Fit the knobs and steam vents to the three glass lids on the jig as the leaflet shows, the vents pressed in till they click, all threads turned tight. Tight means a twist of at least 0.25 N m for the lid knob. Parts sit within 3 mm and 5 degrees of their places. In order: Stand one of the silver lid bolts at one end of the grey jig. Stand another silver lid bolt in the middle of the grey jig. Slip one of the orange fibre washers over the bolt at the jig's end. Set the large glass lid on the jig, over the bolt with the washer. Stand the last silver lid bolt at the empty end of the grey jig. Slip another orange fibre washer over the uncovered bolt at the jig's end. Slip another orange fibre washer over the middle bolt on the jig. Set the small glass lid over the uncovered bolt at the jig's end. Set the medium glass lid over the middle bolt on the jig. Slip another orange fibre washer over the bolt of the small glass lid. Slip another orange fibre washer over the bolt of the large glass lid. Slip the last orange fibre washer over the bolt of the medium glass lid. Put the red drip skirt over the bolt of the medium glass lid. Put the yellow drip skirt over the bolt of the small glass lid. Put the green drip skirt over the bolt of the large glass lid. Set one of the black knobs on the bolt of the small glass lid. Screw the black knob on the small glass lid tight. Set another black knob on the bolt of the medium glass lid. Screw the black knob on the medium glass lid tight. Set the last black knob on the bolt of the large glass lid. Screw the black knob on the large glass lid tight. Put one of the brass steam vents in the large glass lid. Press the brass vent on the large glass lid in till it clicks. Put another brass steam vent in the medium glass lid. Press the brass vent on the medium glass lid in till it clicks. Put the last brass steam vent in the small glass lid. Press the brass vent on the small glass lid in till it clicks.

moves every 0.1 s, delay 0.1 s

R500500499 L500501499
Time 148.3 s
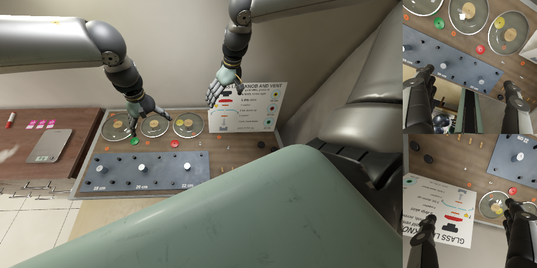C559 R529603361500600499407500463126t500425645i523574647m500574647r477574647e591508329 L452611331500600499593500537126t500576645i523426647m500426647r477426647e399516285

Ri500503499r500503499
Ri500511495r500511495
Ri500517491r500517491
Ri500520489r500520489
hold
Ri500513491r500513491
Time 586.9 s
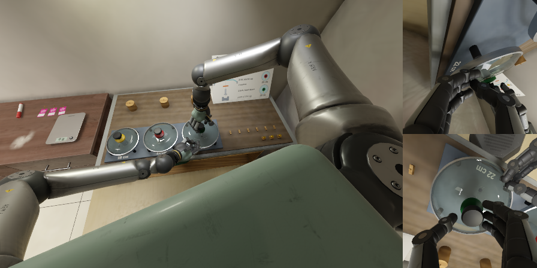C559 R502653358500600501426500432049t500467645i523532646m500533647r477531646e567547348 L494663333551557564450459576000t500511642i523509639m500495647r477500645e388592267

R499502499500449499500 Lt500488495i500495504m500508497r500506497
R499501500501448500500m500498500e494488500 L500504501t500478489i500499501m500513494r500511494
R499501499501448500500m500498500 Lm500512494
R499500499500449499500 Lt500489494i500496503m500509496r500503498
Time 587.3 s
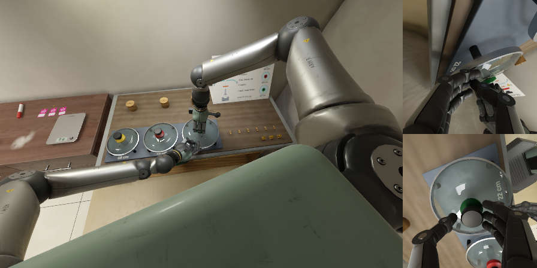C559 R502654358500600501495501400048t500467645i523532646m500532647r477531646e564542348 L494663333551557564450459576000t500508641i523510639m500496646r477503643e388592267

R499500499500449499500e490486499 Lt500497499i500493505m500506498r500496503
R499500499501448500500e496491499 Lt500504501i500490506m500503499r500492504
R500501498501448500500m500499500e500499500 Lt500509503i500488507m500500501r500491505
R500501498500448500500m500499500
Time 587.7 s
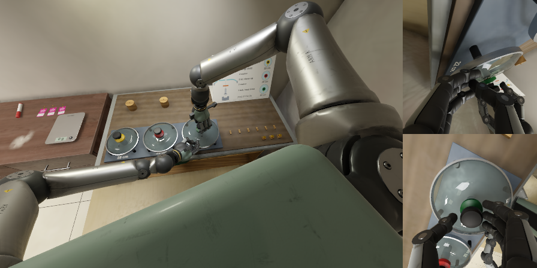C559 R501652358500600501566501425047t500467645i523532646m500531647r477531646e561537348 L494662333551557564450459576000t500507641i523510639m500495646r477504643e387592267

R500501498500448500500m500501500e499500500
R500501498501449499500 Lt500494497i500493505m500505498r500503498
R502501498501448499500e501502500 Lt500483491i500497502m500510495r500509495
R501501498500448500500 Lt500478489i500499501m500513494r500511494
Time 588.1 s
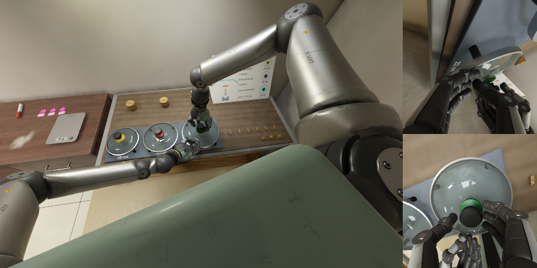C559 R501653357500600501600500493047t500467645i523532646m500531647r477531646e560537348 L494662333551557564450459576000t500513643i523509639m500496647r477499646e387592267

R502501498500449500500e503501500 Lt500484492i500498502m500510495r500507496
R502500499501448500500t500501500i500499500m500498500r500499500e503502500 Lt500493497i500495504m500507497r500500501
R502501499501448499500t500505500i500495500m500495500r500496500 Lt500501500i500492505m500504498r500494503
R502501499500452499500t500508500i500492500m500491500r500492500 Lt500507503i500489507m500501500r500491505
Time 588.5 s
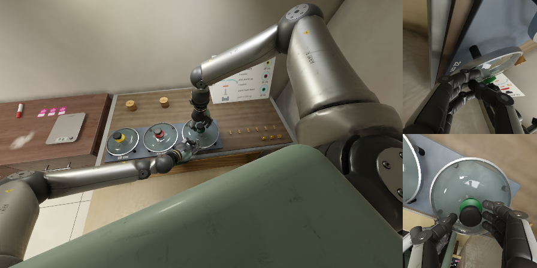C559 R502653356499600501576500565047t500467645i523532646m500531647r477531646e562538348 L494663333551557564450459576000t500506640i523510639m500495646r477508641e388592266

R501501499500470500500t500511500i500489500m500490500r500490500 L500504501t500508503i500488507m500499501r500492504
Rt500504499i500499500m500498499r500499500
R500501500500499500500t500509497i500498499m500494498r500498499 Lt500501500i500490506m500501500r500499500
Rt500517493i500496498m500489496r500496498 Lt500489495i500495504m500507497r500506497
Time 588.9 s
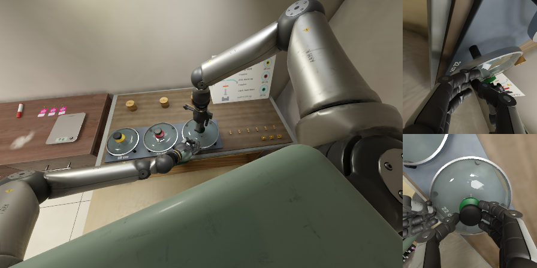C559 R502653356500600501539499592037t500473645i523523646m500528647r477523646e561536348 L494663333551557564450459576000t500512642i523509639m500495647r477499646e388592267

Rt500518493i500493498m500487497r500493498 Lt500479489i500499502m500512494r500511494
R500500500500501500500t500520493i500490498m500482496r500490498 Lm500512494
R500500500500502500500t500516495i500491498r500494499 Lt500489494i500496503m500508496r500503498
R500500500500506500500t500511497i500494499m500483496r500499500 Lt500498499i500492505m500506498r500496502
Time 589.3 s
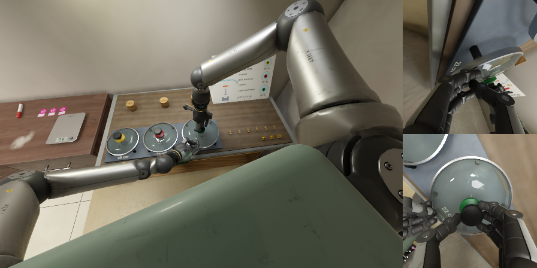C559 R502653356500600500539500592035t500477643i523523646m500530647r477518644e560536348 L494663333551557564450459576000t500506640i523511639m500495646r477507641e388592267

R500500500500513500500 L500504502t500505501i500489506m500503499r500492504
R499501500500530501500 Lt500509503i500487507m500500501r500491505
R499501500500546501500
R500501501500554501500
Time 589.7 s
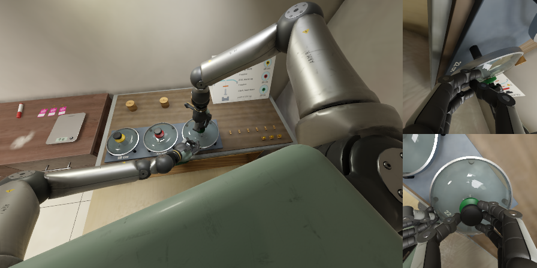C559 R502653356500600501560500580035t500476644i523522646m500529647r477516644e561538348 L494663333551557564450459576000t500509641i523510639m500495646r477502644e388592267

R499501501500556501500e503509500 Lt500494498i500492505m500505498r500503499
R499501501499555500500 Lt500483492i500497502m500510495r500508495
R500501502499555500500t500514496i500493498m500483496r500499500 Lt500478489i500499502m500513494r500511494
R500501502500555501500t500517494i500492497m500481495r500498499 Lt500484492i500497503m500510495r500507496
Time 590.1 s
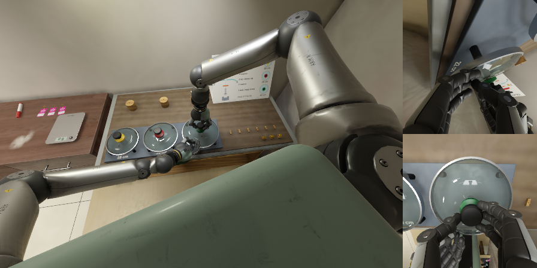C558 R501652357500600500599500511035t500476644i523522646m500529647r477517644e563541348 L494662333551557564450459576000t500510641i523510639m500496646r477501645e387592267

R501501502500555501500t500519493i500491497m500480495r500497499 L500503501t500493497i500494504m500507497r500500501
R501501502500555500500 Lt500501500i500491506m500504499r500494503
R501501501500555500500t500518494r500498500e502508500 L500504501t500508502i500488506m500501500r500491504
R502501501500555501500t500520493i500490497m500478494r500497500 Lt500509503i500487507m500500501r500492504
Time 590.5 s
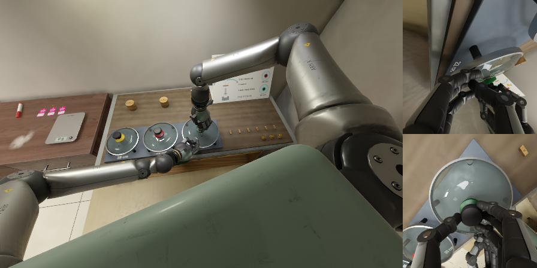C559 R501652358500600500575500434035t500477644i523522646m500529647r477515643e566547348 L494662333551557564450459576000t500506640i523510639m500495646r477506642e387592267

R503501501500556501500r500498500 Lt500507502
R503501501500555501500 Lt500499500i500490506m500502499r500499500
R503501501500555500500i500489497e504506499 Lt500488495i500495504m500508497r500506497
R502501501500556500500 Lt500478489i500499501m500513494r500511494
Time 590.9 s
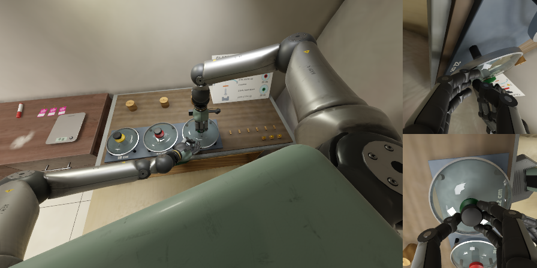C559 R502653358499600500502500400035t500477644i523522646m500529647r477513644e568552348 L494662333551557564450459576001t500514642i523509639m500495647r477499646e388592267

R502501500500556500500e503505499
R503501500500555500500e500499500 Lt500489494i500496503m500509496r500503498
R503501499500556500500 Lt500497499i500493505m500506498r500496502
R503501499500556500500e501500500 Lt500504501i500490506m500502499r500492504
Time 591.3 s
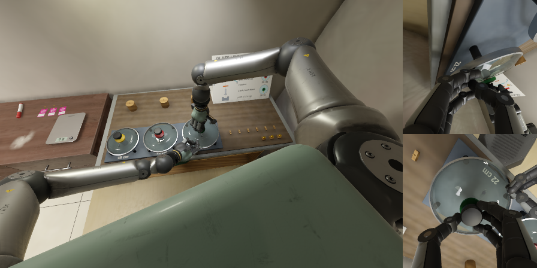C559 R502653358500600500427500431035t500477644i523522646m500529647r477513643e569554347 L494663333551557564450459576000t500506640i523510639m500495646r477508641e388592267

R503501499500556500500e501496500 Lt500509503i500488507m500499501r500491505
R503501498500555500500
R502501498500555500500e500499500
R502501498500556500500e498494501 Lt500494497i500492505m500505498r500503498
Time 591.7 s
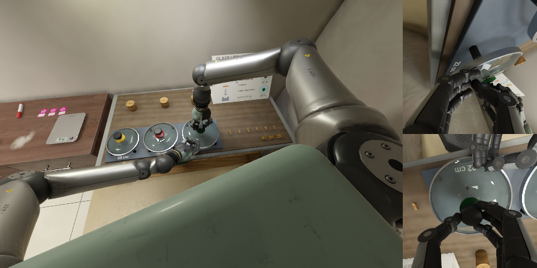C559 R503654358499600500400499507035t500477644i523522646m500529647r477513643e570555347 L494663333551557564450459576000t500512642i523509639m500495646r477499645e388592267

R501501497500556500500 Lt500483492i500497503m500510496r500508496
R500501497500555500500 L500503502t500478489i500499502m500512494r500511494
R500501498499551500500 L500503502t500484492i500498502m500510495r500507496
R500501499500532500500 Lt500493497i500494504m500507497r500501500
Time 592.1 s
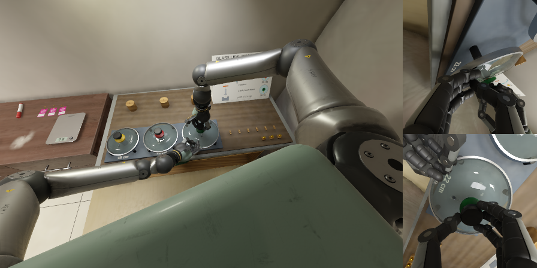C559 R503653357499600501439499579035t500477644i523522646m500529647r477513643e570556347 L494663333551557564450459576000t500507640i523510639m500496646r477505643e388592267

R500501499500512500500t500514495i500492498m500481495r500502501e497498501 L500504501t500501500i500491505m500504498r500494503
Rt500513496i500493498r500503501 Lt500507503i500488507m500501501r500491505
Rt500514495r500502501 Lt500508503i500487507m500499501r500491504
Rt500512496i500494498m500485497
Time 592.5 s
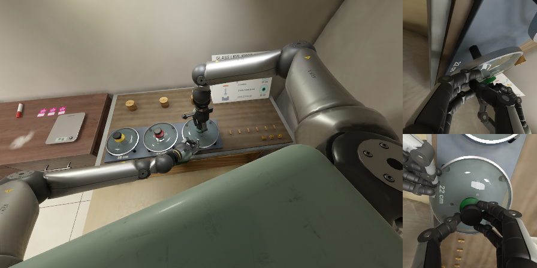C559 R502653357500600501464499593035t500476644i523522646m500529647r477514644e570556347 L494662333551557564450459576000t500508641i523510639m500495646r477503644e387592267

Rt500504499i500498500m500495499r500499500 Lt500500499i500490506m500501500r500499500
Rt500500499i500501500m500501500 Lt500489494i500495504m500507497r500506497
R501501500500499500500t500499500r500500499 Lt500479489i500499501m500512494r500511494
R501501500500498500500i500501500m500501500 Lm500512494
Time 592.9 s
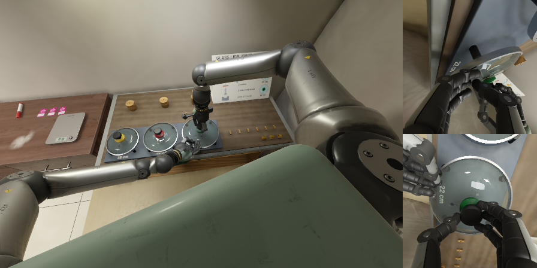C559 R502653357500600501464499593037t500475645i523522646m500530647r477514644e570556347 L494662333551557564450459576000t500511641i523509639m500496646r477499645e387592267

R501501500500496500500t500499500i500501500m500501500r500502500 Lt500490495i500496503m500508496r500503498
R500501500500491500500t500498500i500503500m500503500r500504500 Lt500498499i500493505m500505498r500497502
R501501500500475500500t500493500i500508501m500507500r500511502 Lt500505502i500490507m500502500r500492505
R501501500501458499500t500492500i500509500m500505499r500514502 Lt500509503i500487507m500499501r500491505
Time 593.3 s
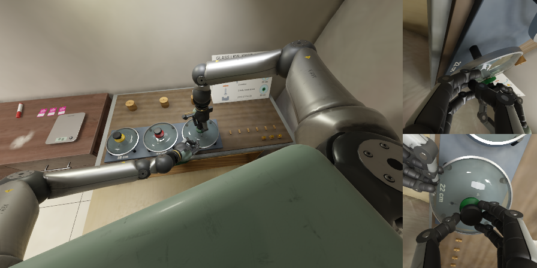C559 R503653357500600500457499590041t500473645i523524646m500532647r477515644e570556347 L494662333551557564450459576000t500506639i523510639m500495646r477507641e387592267

R501500501501449499500t500494500i500506500m500502499r500513502e497491501 Lt500508503
R500501501500449500500t500497500i500503500m500499499 Li500488507
R500501502500448500500m500497500e497489501 L501504501t500494498i500493505m500505498r500503498
R501501501501449499500m500497500 L501504501t500483492i500497502m500511495r500508495
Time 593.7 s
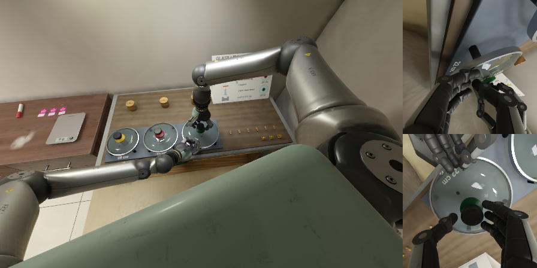C559 R503653357500600501409499541051t500467645i523531646m500535647r477529646e570553347 L494663333551557564450459576002t500513642i523509640m500494647r477498646e388592267

R500500501501448499500m500497500 Lt500478489i500499501m500513494r500511494
R500501501500449499500r500501500e494490502 Lt500485492i500498502m500510495r500507496
R499501501500449500500m500498500 Lt500493497i500494504m500507497r500500501
R499501500500448500500m500497500 L500504501t500501500i500491506m500504499r500494504
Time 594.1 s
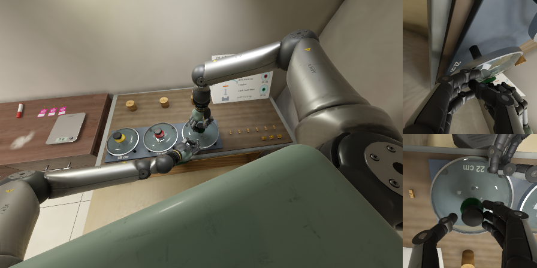C559 R503653358500600501406500466049t500467645i523532646m500533647r477530646e567549348 L494663333551557564450459576000t500506640i523510639m500495646r477507641e388592267

R499501500500449500500e495488501 Lt500507503i500488507m500500501r500491505
R499500500501448499500 Lt500508503i500488507m500499501r500492504
R499500500501448499500r500501501 Lr500495502
R499501499500448500500m500497500 Lt500500499i500490506m500502500r500499500
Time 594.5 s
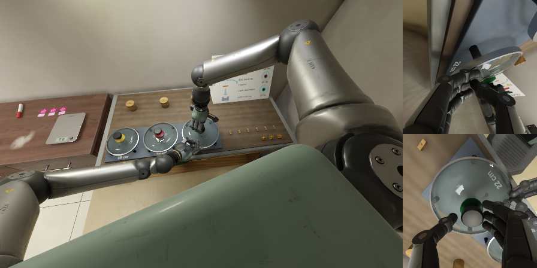C559 R502653358500600501457500410048t500467645i523532646m500532647r477531646e565545348 L494663333551557564450459576000t500511642i523509639m500495647r477500645e388592267

R499501499500449500500e494488500 Lt500489494i500495504m500507497r500506497
R500501499501449500500 Lt500479489i500499502m500512494r500511494
R499501499501448499500 Lm500512494
R499501499501449499500 Lt500490495i500496503m500508496r500503498
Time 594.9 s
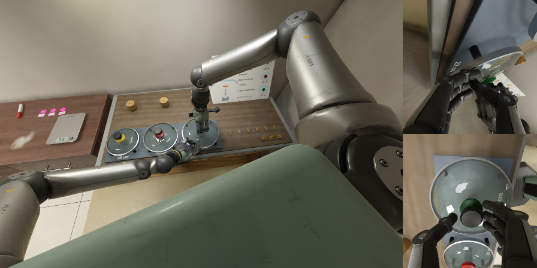C559 R501654358499600501533501406046t500467645i523532646m500531647r477532647e562540348 L494663333551557564450459576000t500508640i523510639m500496646r477503643e388593267

R499500499500449500500e499498500 Lt500498499i500492505m500506498r500496502
R500500498500448500500 Lt500505501i500489506m500502499r500492504
R501501498500449500500m500500499e502502500 Lt500509504i500487507m500500501r500491505
R501501498501449499500 Lt500508503
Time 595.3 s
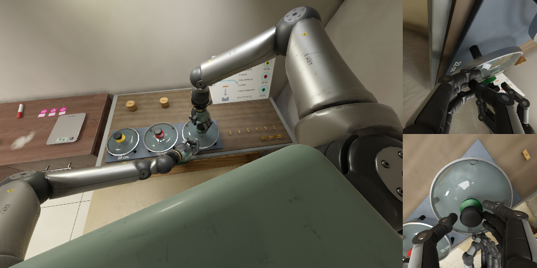C559 R501654357500600500590501456046t500467645i523532646m500530647r477532647e561539348 L494664333551557564450459576000t500507640i523510639m500495646r477504643e388593267

R501501498501449499500m500501500e500501500
R501501498500449500500 Lt500494497i500492505m500505498r500503498
R502502498500448500500e503501500 L500504502t500483492i500497503m500510495r500508496
R502500499501448500500t500501500i500499500m500499500r500498499 Lt500478489i500499501m500513493r500511494
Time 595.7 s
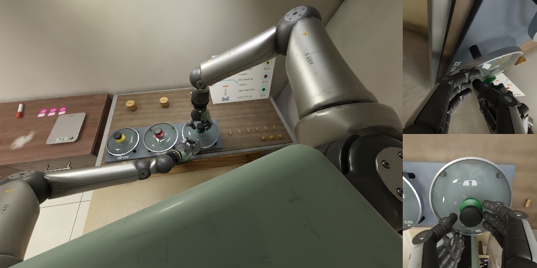C559 R501654357500600500595500532046t500467645i523532646m500531646r477532647e561538348 L494663333551557564450459576000t500513642i523509639m500495647r477499646e388592267

R502501499501448499500t500505500i500495500m500495500r500494500 Lt500485492i500498502m500510495r500507496
R501501500500452499500t500508500i500492500m500491500r500491500 Lt500494497i500494504m500507497r500501500
R501501499500471500500t500511500i500489500m500490500r500490500 Lt500501501i500491506m500504499r500494504
R501500500500490500500t500504499i500499500m500498499r500499499 Lt500508503i500488507m500501501r500491505
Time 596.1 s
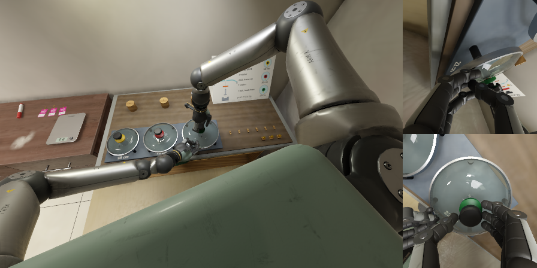C559 R502654356500600501547499588041t500470645i523528646m500529647r477528647e560536348 L494663333551557564450459576000t500505639i523510639m500495646r477508641e388593267

Rt500510497i500498499m500494498r500498499 L500504501t500509503i500488507m500500501r500492504
R500501500500500500500t500517493i500496498m500489496r500495498 Lt500507502i500488507
Rt500519492i500493497m500487496r500493497 Lt500501500i500490506m500502499r500499500
Rt500521492i500490497m500482495r500490497 Lt500488495i500495504m500507497r500505497
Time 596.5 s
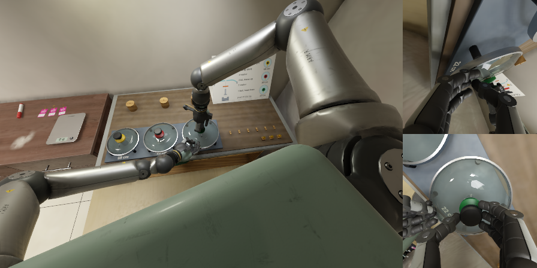C559 R502654356500600500539499592037t500474644i523524646m500529647r477524646e560536348 L494663333551557564450459576000t500512642i523509639m500495647r477500645e388593267

R500500500m500480495 Lt500479489i500499501m500512494r500510494
R500500500500501500500t500517494i500491498r500496500 Lt500480490m500511495r500510495
R500500500500503500500t500511497i500494499m500482496r500501501 Lt500488494i500497503m500509496r500504498
R500500500500507500500r500503501 Lt500496498i500494505m500506498r500498502
